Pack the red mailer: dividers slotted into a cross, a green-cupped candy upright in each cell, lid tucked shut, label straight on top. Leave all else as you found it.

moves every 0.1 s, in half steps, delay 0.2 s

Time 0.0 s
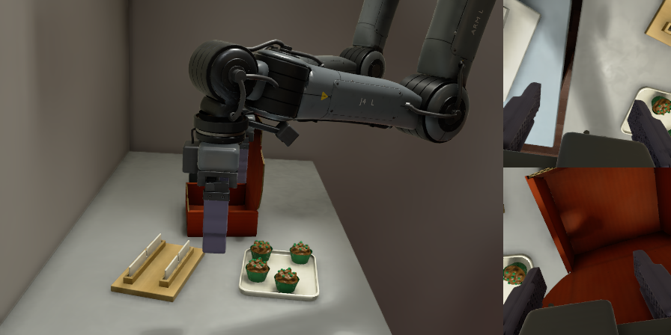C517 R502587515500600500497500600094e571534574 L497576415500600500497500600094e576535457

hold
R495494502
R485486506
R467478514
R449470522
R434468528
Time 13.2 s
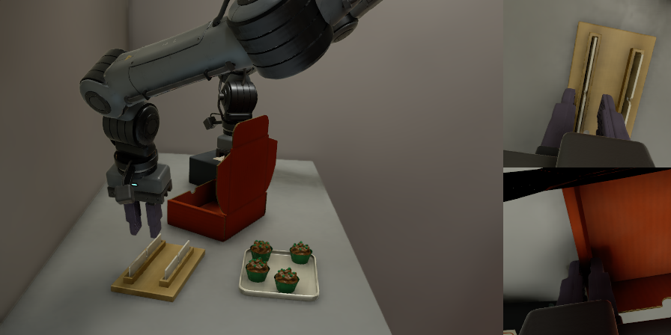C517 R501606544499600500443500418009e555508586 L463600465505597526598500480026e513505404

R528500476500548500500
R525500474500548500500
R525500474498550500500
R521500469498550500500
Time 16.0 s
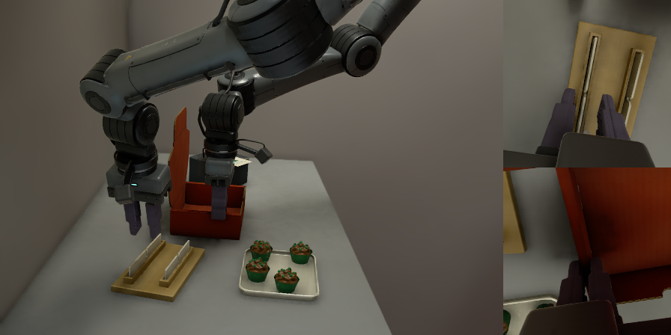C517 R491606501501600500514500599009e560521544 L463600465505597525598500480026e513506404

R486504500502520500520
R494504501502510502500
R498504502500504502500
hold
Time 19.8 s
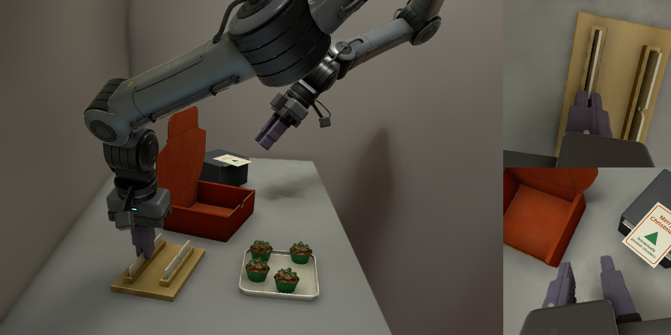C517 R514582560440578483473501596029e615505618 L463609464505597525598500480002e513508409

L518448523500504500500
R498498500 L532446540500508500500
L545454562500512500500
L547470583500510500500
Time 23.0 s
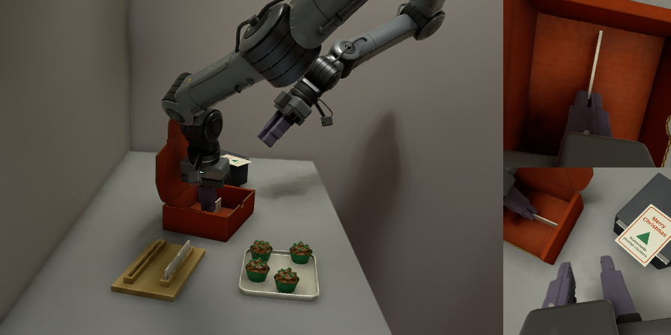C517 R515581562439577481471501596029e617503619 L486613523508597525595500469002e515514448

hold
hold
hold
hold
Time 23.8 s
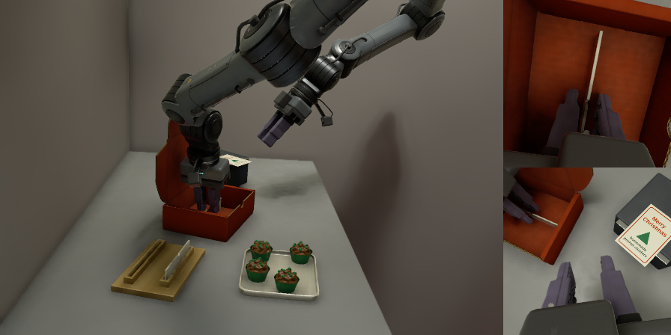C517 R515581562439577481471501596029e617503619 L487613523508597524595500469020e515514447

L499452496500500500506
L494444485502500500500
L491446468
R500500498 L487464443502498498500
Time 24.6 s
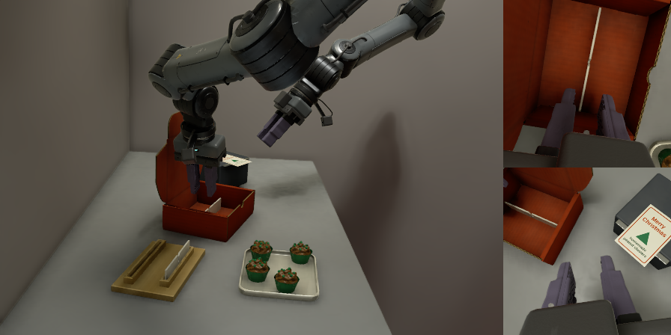C517 R515581562439577481471501596029e617503619 L483597509508596527596501471026e513513425

L477494407506496499500
L481498406507496497500
L486502411509496497500
L500508415511494498500
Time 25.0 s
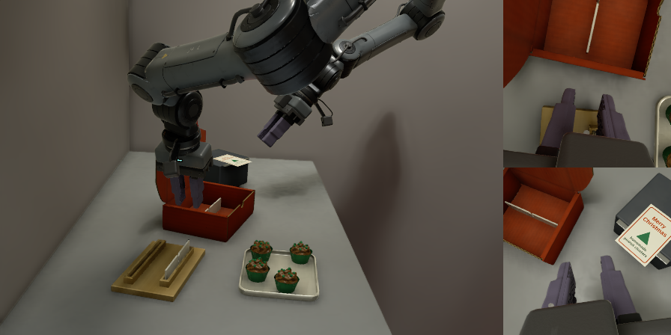C517 R515581562439577481471501596029e617503619 L478596488508594532596500474026e515510408

L511514423511492498500
L512514441509494497500
L510510463507496497500
L505504485504498499500
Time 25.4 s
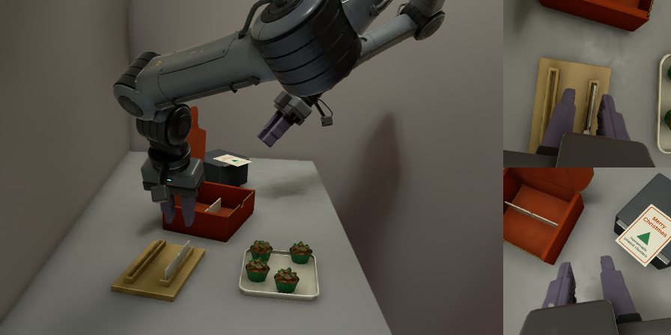C517 R515581562439577481471501596029e617503619 L478598470508592539598500478026e522508394

hold
hold
L500514500
L500530500500498500500
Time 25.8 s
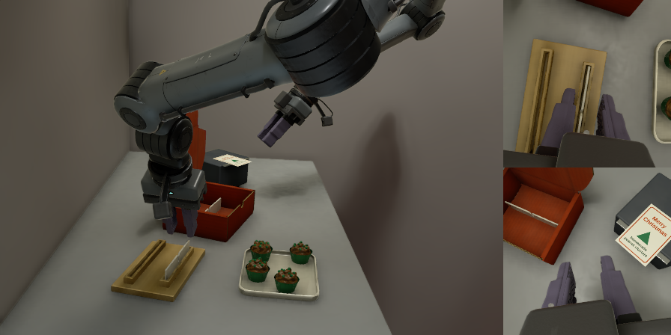C517 R515581562439577481471501596029e617503619 L479599467509591541598500479026e523508392

L502542500
L500546500
L500536500
L500522500
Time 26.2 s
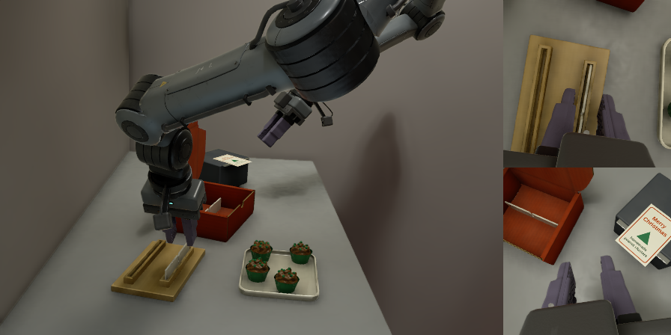C517 R515581562439577481471501596029e617503619 L479606467509591542598500480026e524511395

L500510500
hold
hold
L500500500500500500474
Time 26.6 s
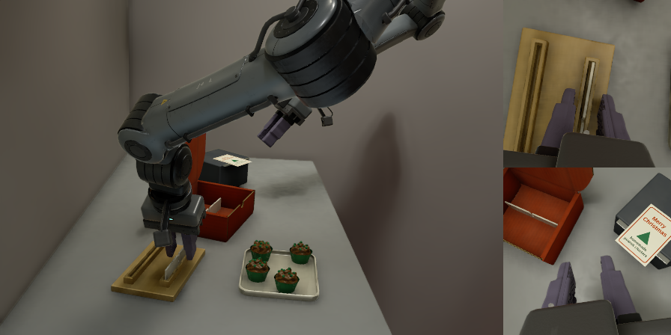C517 R515581562439577481471501596029e617503619 L479610467508591541598500480026e524512397

hold
hold
hold
hold
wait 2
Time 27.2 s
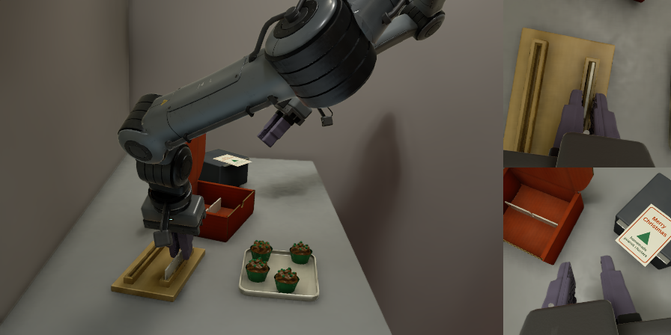C517 R515581562439577481471501596029e617503619 L479610467508591541598500480002e524512397

hold
L500490500
L500476500
L502462500502496498500
L507454505505494495500
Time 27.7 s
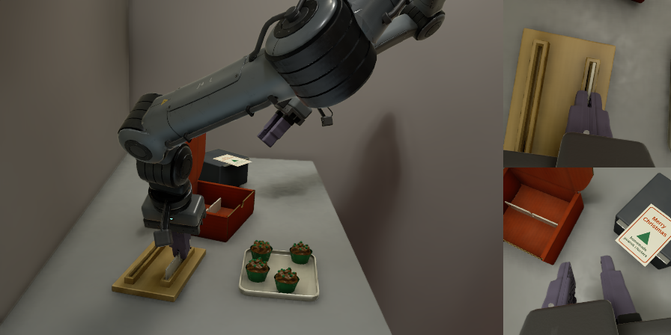C517 R515581562439577481471501596029e617503619 L479609467508591542598500480002e524511396

L514456512510490487500
L519460519517484483500
L525466522519480481500
L527470523520480479500
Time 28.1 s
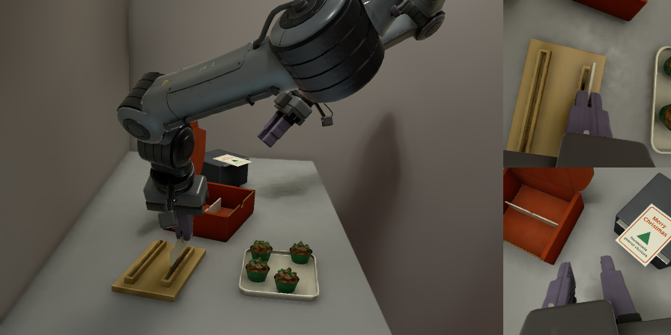C517 R515581562439577481471501596029e617503619 L481599469511587547599495487002e525509391

L527470523520478477500
L524468524520478477500e517500485
R503500494496502499500 L524470524520480477500e518502489
R504500488490502498500 L524472524518480475500
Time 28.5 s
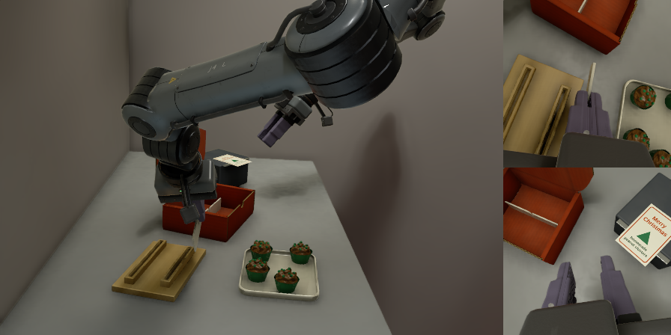C517 R515581562439577481471501596029e617503619 L487592474516577562598479501002e530510388

R507498481480504499500 L524478528518480475500
R508498475470504497500 L523482534518480475500
R511498469466504496500 L522486536516480474500
R511496467466506496500 L519488535516480474500
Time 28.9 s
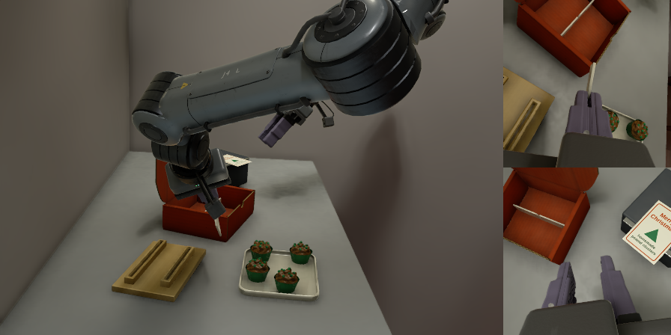C517 R517581559439575474473512596029e618502619 L492586480518564574591460512002e535513388

R511496467464506494500 L519488535518480475500
R511496469464506496500 L519490535516480474500
R511496469464506496500 L519490535517480472500
R511496467464506496500 L519490533517482472500
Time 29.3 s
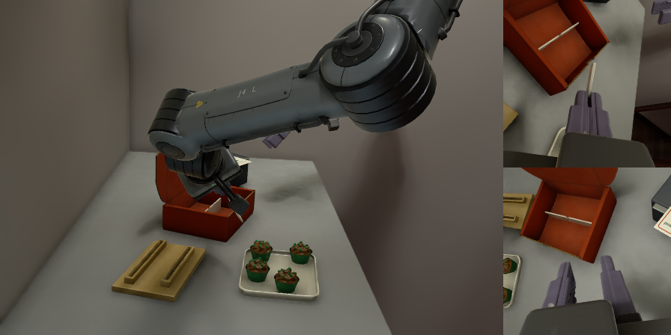C517 R519580552440568457478538590029e621503618 L497584488517550585579441519002e540517390

R509496467466506496500e505506495 L519490533516482474500
R511496469466506496500 L519488535516482474500
R511494471464506496500 L519488535517482472500
R511494469464506496500 L517488535515482472500
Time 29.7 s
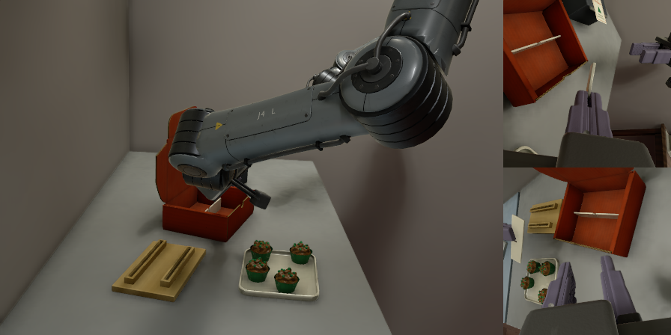C517 R521579545440556443484561578029e622505617 L501581495514536592562424520002e547523394

R511494469464506496500 L517490533515482472500
R511494471464506496500 L517488533517482472500
R511494471466506496500 L517490533517482472500
R509494471466506496500 L517490533517484472500
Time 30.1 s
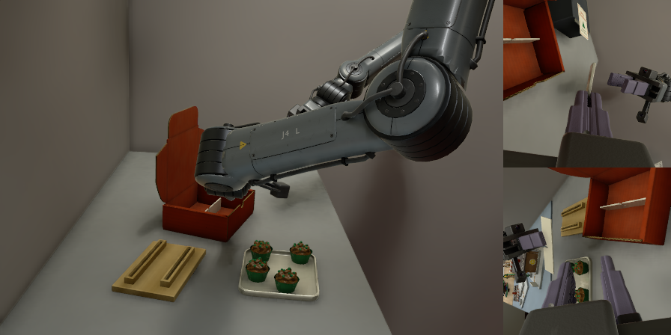C517 R524578538438541433490581558029e625508613 L505579503507522597541410517002e556527399

R511494471464504496500 L515488533517484472500
R511494471464504496500 L515490533515482472500
R510494473466506495500 L517490531515484472500
R508494473466506494500 L516492527514486474500
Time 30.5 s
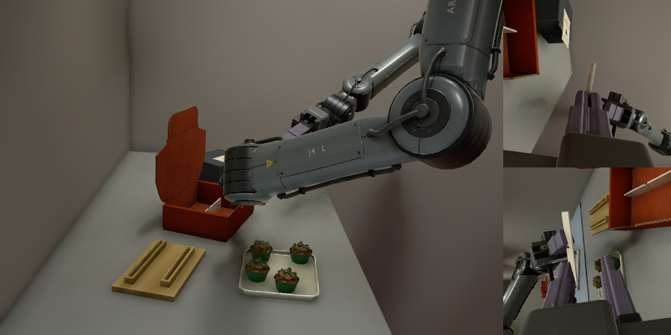C517 R526576532436524426494594535029e627513607 L508576510497509600519402509002e565531405

R508494473466506496500 L509494520511488482500
R508494477468506497500 L506496513508492489500
R507496481476504498500 L503496507
R504498488486502500500
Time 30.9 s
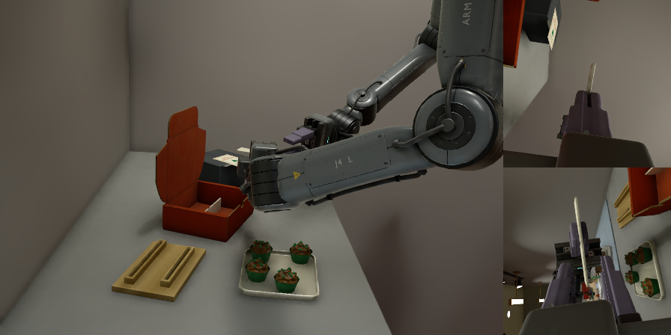C517 R528575526434506426499600510029e629518600 L511575516488501599501400501002e572533410

R501498496494502499500 L498500500500500500500
hold
R500500500500500500500
hold
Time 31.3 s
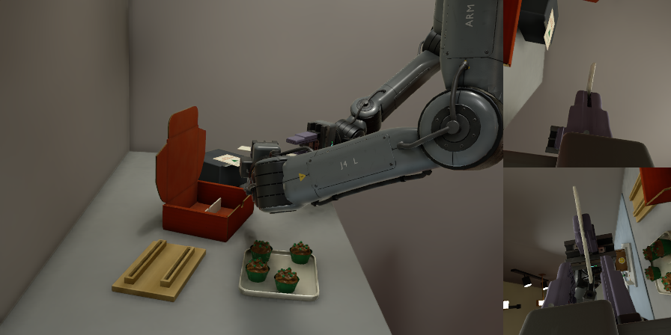C517 R529574524432500427500600500029e630520598 L511574516487500599500400500002e573533411

R498500498
R489500490
R479500480
R471500469
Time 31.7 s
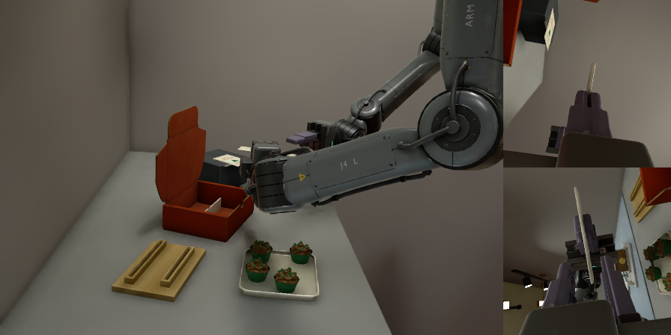C517 R529575523432500427500600500029e629520597 L511574516487500599500400500002e573533411

R467500464
R474500473
R486500486
hold
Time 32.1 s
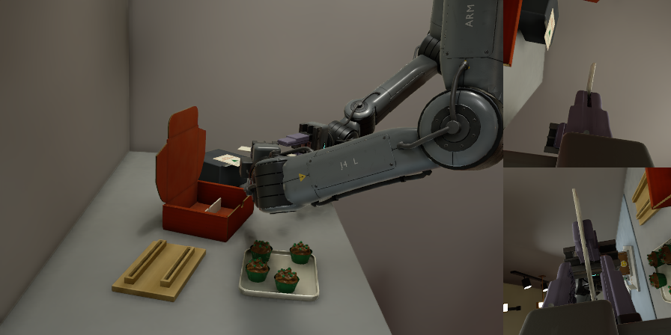C517 R522574517432500427500600500029e625524593 L511574516487500599500400500002e573533411

R500500498
R500500500500500500470
R500500500
hold
hold
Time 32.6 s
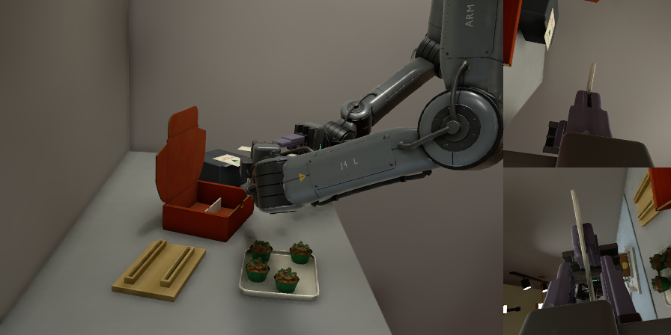C517 R521574515432500426500600500029e624525592 L511574516487500599500400500002e573533411

hold
hold
hold
hold
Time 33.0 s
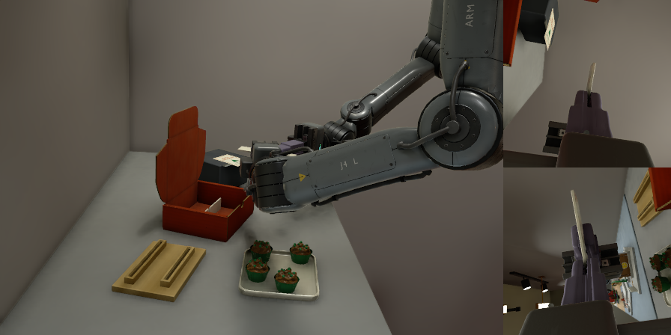C517 R521574515432500427500600500002e624525592 L511574516487500599500400500002e573533411

L500500500500500500522
hold
hold
hold
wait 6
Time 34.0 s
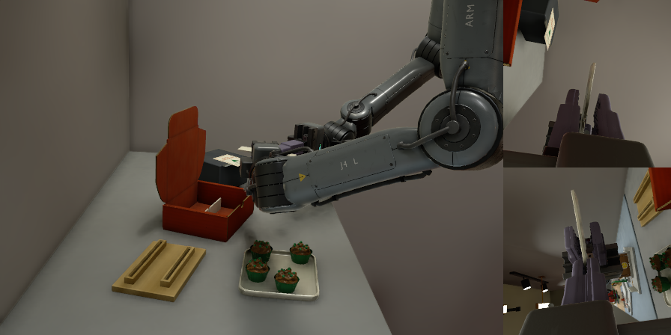C517 R521574515432500427500600500002e624525592 L511574516487500599500400500024e573533411

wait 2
L502500486
L505500470498500500530
R505502505502500498500 L510502453494500501500
R508502513505500497500 L515506446489500502500
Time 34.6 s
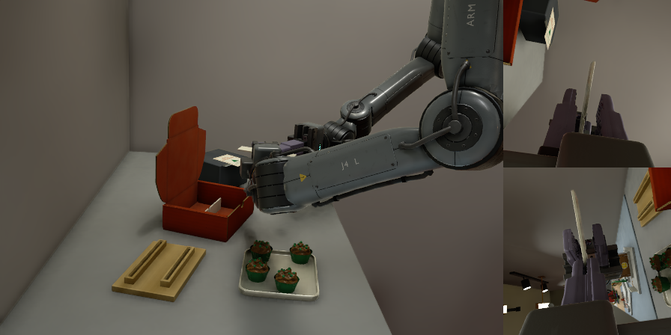C517 R521574516432500426500600500002e624525592 L511574513487501599500400501024e573533408

R503506517511500494500 L519510457481500505500
R492510513520500489500 L519514473474498510500
R476512508527500486500e484490524 L519516483470498511500
R467512503531500485500e474494520 L520516487466498509500
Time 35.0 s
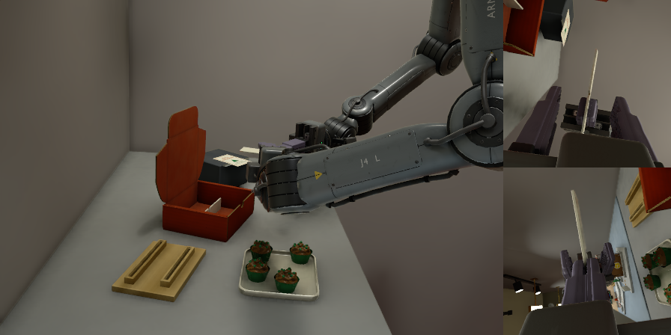C517 R521576518432510427505599509002e625522596 L515577504486514598504401515054e580529400

R464514498533500483500e469498513 L519516485466498509500
R464514498533500483500 L517516481466498509500
R466514498533498485500 L515516480466498509500
R466514498535498485500 L515516482466498509500
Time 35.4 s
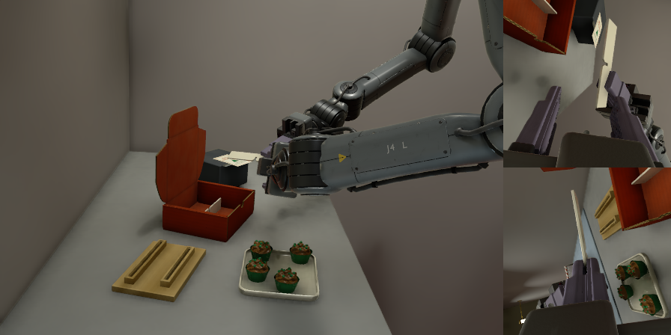C517 R514579519435535432517593533002e619522599 L520580500483537591511409539054e586526395

R465512500535498485500 L513516482466498509500
R467512501535498485500 L509520481464498508500
R469512503536496488500 L507522481465498506500
R469514503536496488500 L505522481466500507500
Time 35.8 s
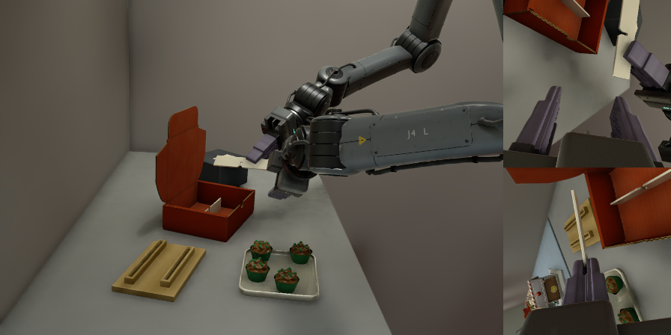C517 R506582518441559444525579556002e609523598 L522584496479559578516423562054e591523392

R471518503534498487500 L501522480466500507500
R475522502534498489500 L499522480465500506500
R481526505536498490500 L500520478464500508500
R483528505536496490500e445502475 L500520476465500506500
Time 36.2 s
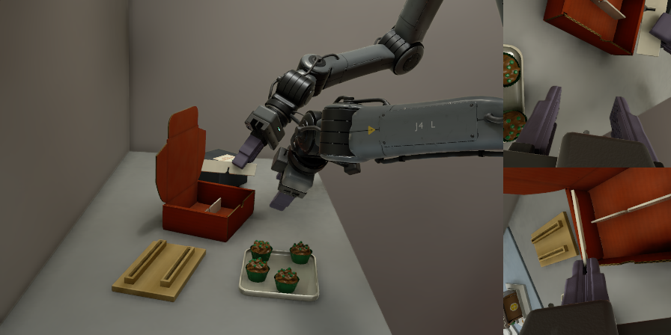C517 R500586519448576461530559575002e597524594 L523589491475576560519443580054e592524393

R483530505536498492500 L498520473465500506500
R481530507536498492500 L492516474466500507500
R483528505536498492500 L494516473465500506500
R483526505537498494500 L494516473465500506500
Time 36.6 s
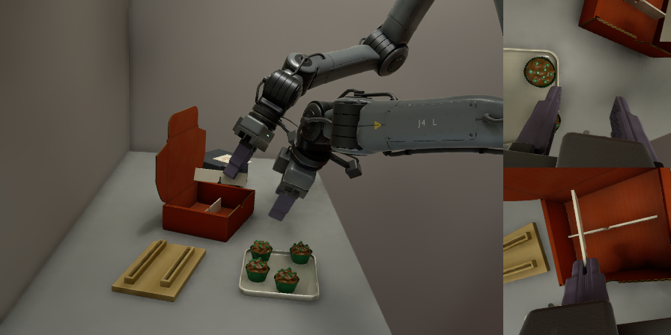C517 R496592520455587483531534589002e586525588 L522593486471588538521467592054e591525395

R483526507535498494500 L492514472467500505500
R485524506533500495500 L492512474469500505500
R489516504525500496500 L493508479475500504500
R493508503514500498500 L495506483484498501500
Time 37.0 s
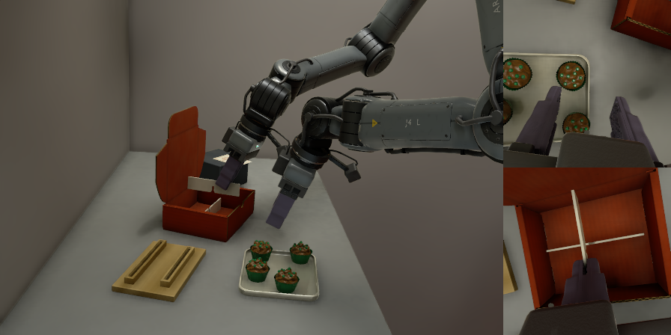C517 R492598522459591506531507595002e575524580 L521596480468593515523493597054e577526394

R498504502506500499500
hold
hold
R500500500500500500500 L500500500
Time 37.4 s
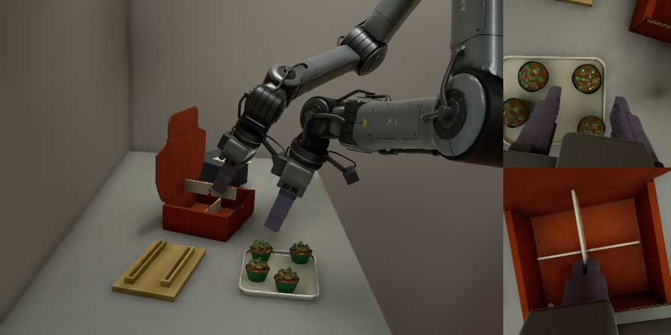C517 R491599522460591513531500595002e572524578 L520597478467594508522500597054e570527394

R500502500
R500512500
R498524500
R498534500
R498538500
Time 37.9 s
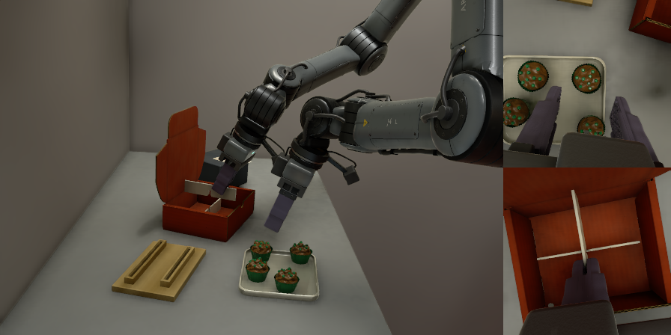C517 R491601522460591513531500595002e571524577 L520597478467594508522500598054e570527394

R500534500e487496494
R500524500
R500516500
R502512498
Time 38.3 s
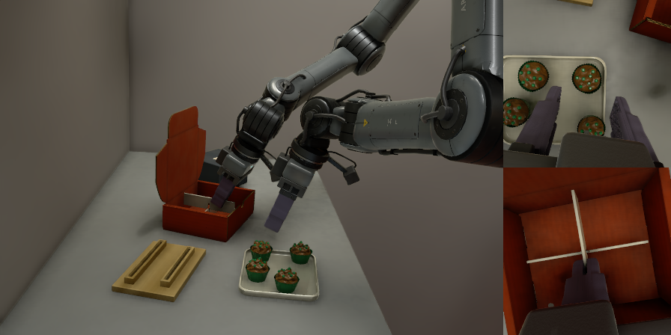C517 R491608522460591513531500595002e569523575 L520597478467594508522500598054e570527393

R504510499
hold
hold
hold
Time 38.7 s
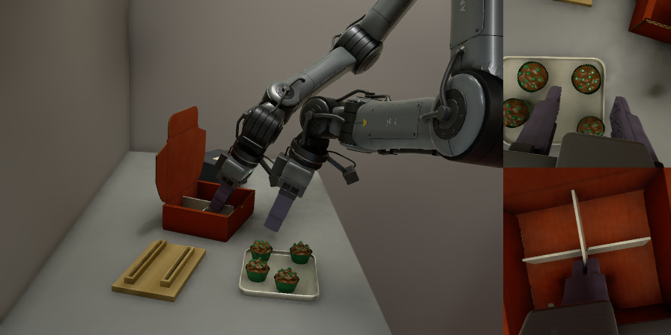C517 R491610522459590513531500595002e569523575 L520597478467594508522500598054e570527394

R504508499
R505510497
R507514497
R509516497
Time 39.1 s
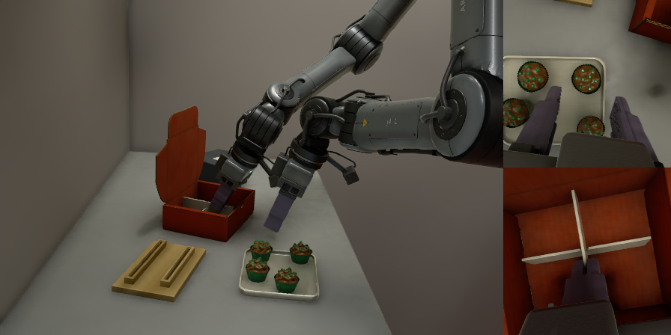C517 R490610522459590513531500595002e569523575 L520597478467594508522500598054e570527394

R509514497499500496500
R509512497
R509512497
R509512497499498496500
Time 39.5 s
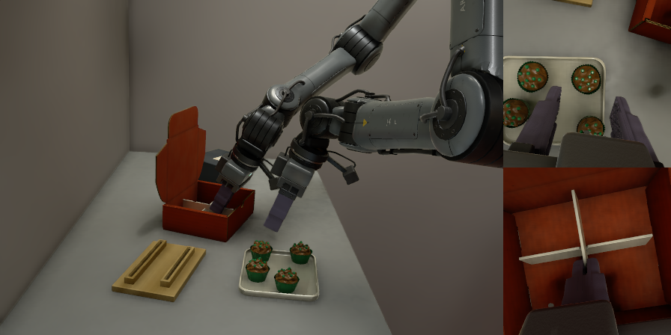C517 R491612522459590514532500595002e569523574 L520597478467594508522500598054e570527394

hold
hold
hold
R511514498
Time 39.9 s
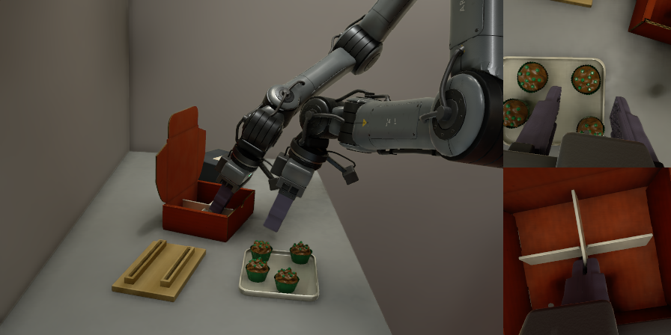C517 R490612522459590513531500595002e569523574 L520597478467594508522500598054e570527394

R511516498
R511520498
R506518499499500496500
R506516499
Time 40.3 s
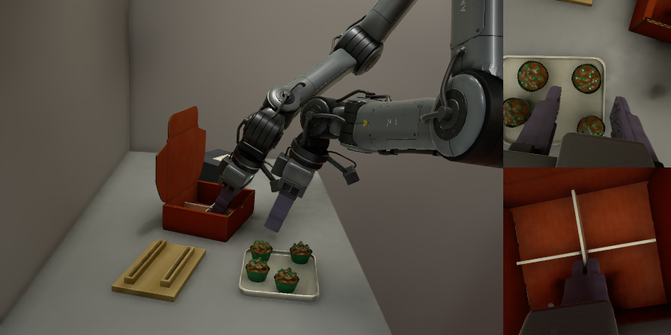C517 R491613522460591513531500595002e569524574 L520597478467594508522500598054e570527393

R506518499
hold
R506520499501498496500
hold
hold
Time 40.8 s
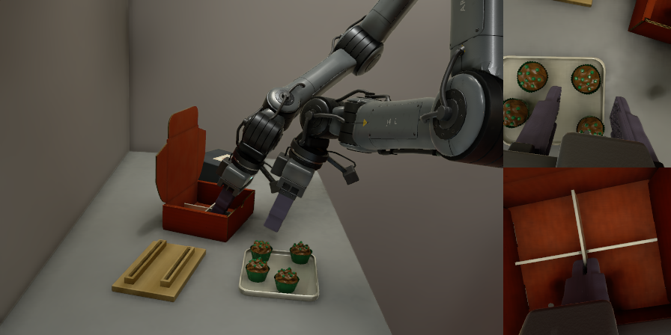C517 R491614522460591513531500595002e569524573 L520597478467594508522500598054e570527394

R506522501
hold
R506524503
R504526503498500498500
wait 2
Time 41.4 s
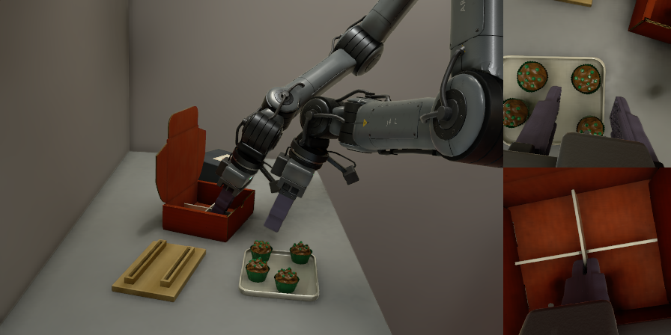C517 R491614522461591513531500595002e569524573 L520597478467594508522500598054e570527394

R504514503500500500500
R502504502500500500518
R502500502
hold
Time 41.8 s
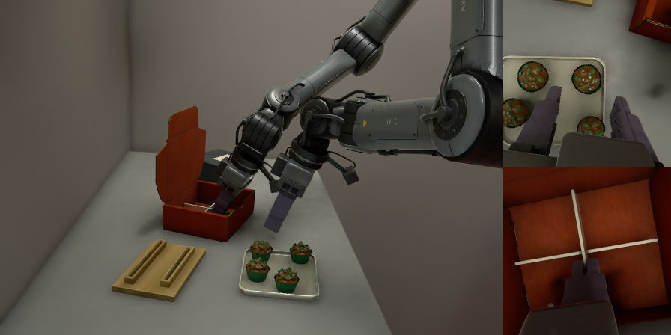C517 R491614522461591513531500595002e569524573 L520597478467594508522500598054e570527393

R500500500 L500500500
hold
hold
hold
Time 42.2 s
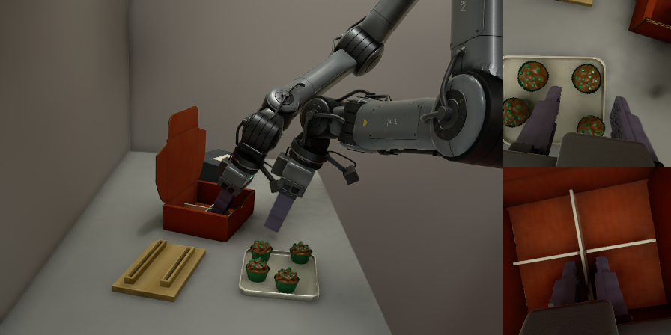C517 R491614522461591513531500595020e569524573 L520597478467594508522500598054e570527393

hold
R500492500 L494512501
R500480500 L485524504
R502462502502500500500 L481540507
R503444507504498499514 L477552506
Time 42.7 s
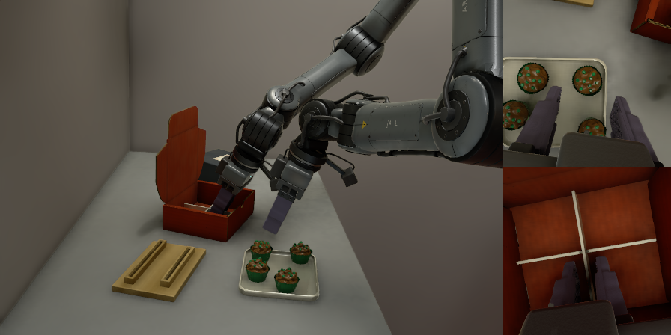C517 R491611522461591513531500595020e570524574 L519600478467594508522500598054e572527395

R506438515515494496500 L483554505500502500500
R512442524527492494500 L491548503
R519454532538488492500 L496534499
R524464538544486491500 L500520500500500500497
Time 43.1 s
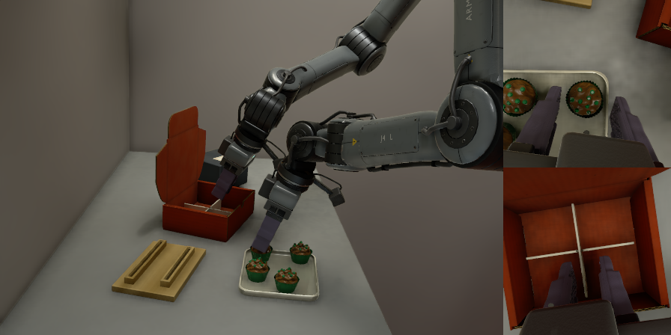C517 R493599525462590521527489596034e571524577 L515611479467594508523500597054e575530401

R523466542547484487500
R523468546547482485500 L500502500
R523470546545480483500
R521470548544478479500 L500500500500500500497
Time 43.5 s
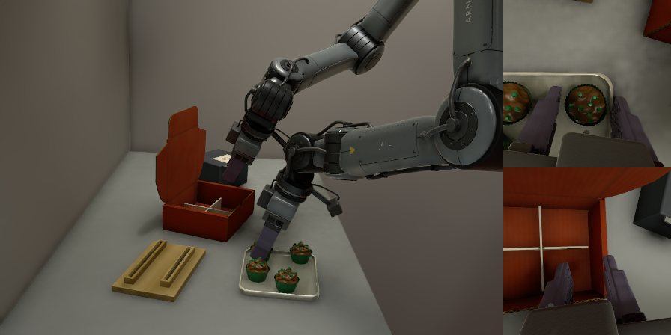C517 R498591534465582546513455589034e570523576 L515613479467594508523500597053e575531402

R518470550540478476500 L500500500500500500497
R518470552539478474500
R518472554537476472500e514506498 L500500500500500500497
R514474553535476471500 Le492498497
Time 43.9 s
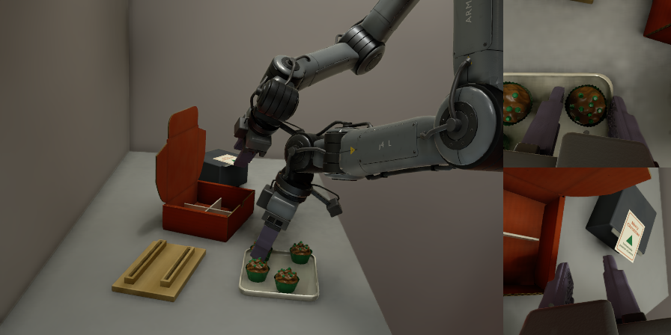C517 R503584545469570564488430570034e571524577 L515614479467594508523500597048e575531402

R511476555531474469500 L500502500500500500497
R508478552527474470500
R505486533515484480500 L500500500500500500497
R502496511505496493500 L500500500
